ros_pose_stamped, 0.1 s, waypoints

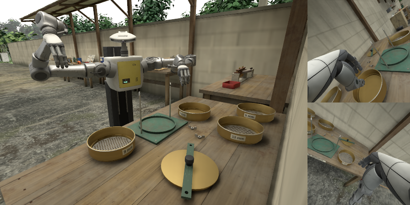R 397 -545 351, 0 0 -100, 100 0 0, 104, tips 9 -10 133, 25 112 135, 7 113 135, -11 113 131. L 607 124 189, 37 -24 -89, -75 48 -45, 28, tips 15 -29 134, 25 -73 136, 6 -72 136, -11 -72 131. Base. Camera 1340 -701 424, -75 58 -32, 62 78 -2
right_pose: {position: {x: 0.3974, y: -0.5448, z: 0.3511}, orientation: {x: -0.707, y: -0.707, z: 0.000, w: 0.002}}
right_gripper: {position: 0.1037}
right_thumb: {thumb_x: 0.0088, thumb_y: -0.0100, thumb_z: 0.1331}
right_index: {index_x: 0.0249, index_y: 0.1123, index_z: 0.1349}
right_middle: {middle_x: 0.0065, middle_y: 0.1127, middle_z: 0.1353}
right_ring: {ring_x: -0.0114, ring_y: 0.1131, ring_z: 0.1313}
left_pose: {position: {x: 0.6074, y: 0.1242, z: 0.1887}, orientation: {x: -0.466, y: 0.855, z: -0.202, w: 0.109}}
left_gripper: {position: 0.0277}
left_thumb: {thumb_x: 0.0150, thumb_y: -0.0287, thumb_z: 0.1340}
left_index: {index_x: 0.0252, index_y: -0.0726, index_z: 0.1356}
left_middle: {middle_x: 0.0061, middle_y: -0.0724, middle_z: 0.1359}
left_ring: {ring_x: -0.0114, ring_y: -0.0724, ring_z: 0.1313}
base: {forward: 0.0000, left: 0.0000, turn_left: 0.000}

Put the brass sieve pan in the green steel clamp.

right_pose: {position: {x: 0.3972, y: -0.5450, z: 0.3509}, orientation: {x: -0.707, y: -0.707, z: 0.000, w: 0.001}}
left_pose: {position: {x: 0.6216, y: 0.1312, z: 0.1240}, orientation: {x: -0.493, y: 0.839, z: -0.198, w: 0.117}}
left_gripper: {position: 0.0283}
left_thumb: {thumb_x: 0.0150, thumb_y: -0.0280, thumb_z: 0.1340}
left_index: {index_x: 0.0248, index_y: -0.0734, index_z: 0.1355}
left_middle: {middle_x: 0.0061, middle_y: -0.0732, middle_z: 0.1360}
left_ring: {ring_x: -0.0114, ring_y: -0.0735, ring_z: 0.1316}
base: {forward: -0.0007, left: 0.0005, turn_left: -0.001}
